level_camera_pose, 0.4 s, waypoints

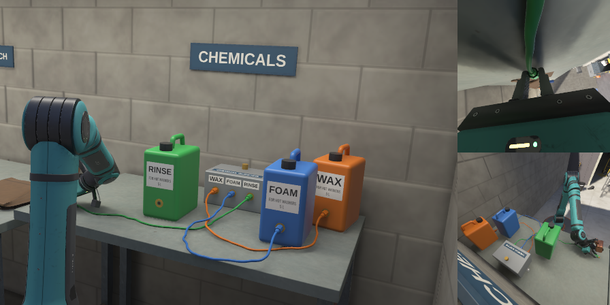R -558 503 1467, -71 63 32, -41 0 -91, 20. Camera 520, 1 20 98, 100 -6 0
R361626617429563532459500409020

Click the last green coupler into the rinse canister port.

R361623617430563534456500410000
